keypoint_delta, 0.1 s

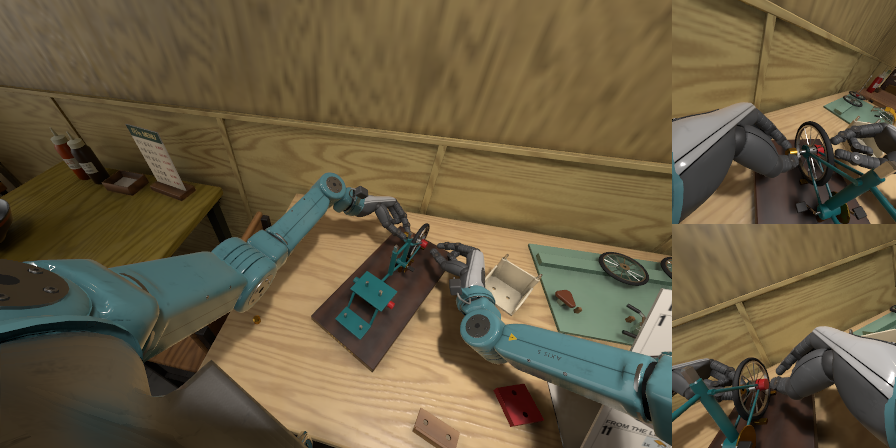R 238 502 408, -48 38 79, 80 -18 57, 0, tips 15 36 124, 16 58 126, 6 44 74. L 171 513 473, 62 57 -54, -60 -10 -79, 3, tips 15 -34 124, 16 -59 125, 7 -45 63. Base. Head 34 46. Camera 581, 0 71 70, 100 0 0

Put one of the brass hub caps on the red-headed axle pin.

R498497504505514495502509496t500500500i500499499m499500500 L500500500502500504496499497t502485495i503513495m500500500 B500500500
